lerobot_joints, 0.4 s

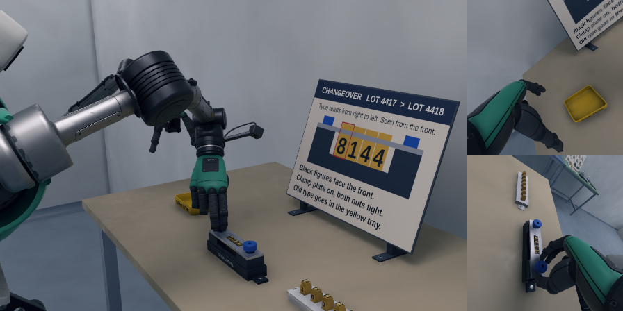R joints 120 4 -127 72 120 -102 173, 497 -82 69, 1 1 -100, -49 -87 -1, 30, tips 15 24 124, 24 69 125, 6 69 125, -10 40 66, -21 40 59. L joints 56 49 -27 113 49 -95 34, 541 252 158, 0 0 -100, -100 0 0, 96, tips 15 12 123, 23 -106 124, 6 -106 125, -10 -40 66, -21 -39 60. Torso joints 231. Base. Camera 11 -1055 511, 46 85 -27, 87 -48 -4
{"right_j1.pos": 120.0, "right_j2.pos": 3.8, "right_j3.pos": -127.4, "right_j4.pos": 72.0, "right_j5.pos": 119.9, "right_j6.pos": -102.4, "right_j7.pos": 172.8, "right_grip.pos": 32, "right_thumb_x.pos": 15.3, "right_thumb_y.pos": 23.9, "right_thumb_z.pos": 124.4, "right_index_x.pos": 23.9, "right_index_y.pos": 69.0, "right_index_z.pos": 125.3, "right_middle_x.pos": 6.3, "right_middle_y.pos": 69.5, "right_middle_z.pos": 125.4, "right_ring_x.pos": -9.7, "right_ring_y.pos": 40.1, "right_ring_z.pos": 66.0, "right_little_x.pos": -21.0, "right_little_y.pos": 39.6, "right_little_z.pos": 59.2, "left_j1.pos": 56.0, "left_j2.pos": 49.2, "left_j3.pos": -26.7, "left_j4.pos": 112.6, "left_j5.pos": 48.8, "left_j6.pos": -95.5, "left_j7.pos": 34.4, "left_grip.pos": 100, "left_thumb_x.pos": 15.1, "left_thumb_y.pos": 12.3, "left_thumb_z.pos": 123.0, "left_index_x.pos": 23.2, "left_index_y.pos": -105.5, "left_index_z.pos": 124.3, "left_middle_x.pos": 5.9, "left_middle_y.pos": -106.2, "left_middle_z.pos": 125.3, "left_ring_x.pos": -10.1, "left_ring_y.pos": -40.2, "left_ring_z.pos": 66.5, "left_little_x.pos": -21.3, "left_little_y.pos": -39.2, "left_little_z.pos": 60.0, "t1.pos": 231.2, "forward.pos": 0.0, "left.pos": 0.0, "turn_left.pos": 0.0}

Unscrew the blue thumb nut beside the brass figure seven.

{"right_j1.pos": 120.2, "right_j2.pos": 3.9, "right_j3.pos": -127.4, "right_j4.pos": 72.4, "right_j5.pos": 119.5, "right_j6.pos": -102.4, "right_j7.pos": 172.8, "right_grip.pos": 25, "right_thumb_x.pos": 15.3, "right_thumb_y.pos": 27.9, "right_thumb_z.pos": 124.4, "right_index_x.pos": 23.9, "right_index_y.pos": 65.0, "right_index_z.pos": 125.3, "right_middle_x.pos": 6.3, "right_middle_y.pos": 65.5, "right_middle_z.pos": 125.4, "right_ring_x.pos": -9.7, "right_ring_y.pos": 40.0, "right_ring_z.pos": 65.8, "right_little_x.pos": -20.7, "right_little_y.pos": 39.5, "right_little_z.pos": 59.2, "left_j1.pos": 55.9, "left_j2.pos": 49.2, "left_j3.pos": -26.7, "left_j4.pos": 112.6, "left_j5.pos": 48.9, "left_j6.pos": -95.4, "left_j7.pos": 34.4, "left_grip.pos": 100, "left_thumb_x.pos": 15.0, "left_thumb_y.pos": 12.0, "left_thumb_z.pos": 123.1, "left_index_x.pos": 22.6, "left_index_y.pos": -105.6, "left_index_z.pos": 124.2, "left_middle_x.pos": 5.5, "left_middle_y.pos": -106.2, "left_middle_z.pos": 125.3, "left_ring_x.pos": -10.2, "left_ring_y.pos": -40.2, "left_ring_z.pos": 66.7, "left_little_x.pos": -21.1, "left_little_y.pos": -39.2, "left_little_z.pos": 60.1, "t1.pos": 231.0, "forward.pos": 0.0, "left.pos": 0.0, "turn_left.pos": 0.0}
